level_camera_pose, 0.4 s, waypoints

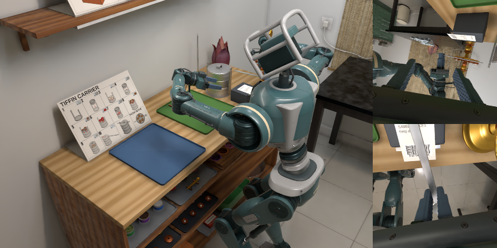R 419 878 1693, 15 98 -9, 53 0 85, 10. L 134 843 1567, 91 34 22, -24 1 97, 71. Base. Camera 1050, -1 57 82, 100 3 0
R605720673515598491553500585010 L533711642591534522476501597071 B500500500

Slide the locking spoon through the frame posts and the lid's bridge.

R602720675515598491553500585000
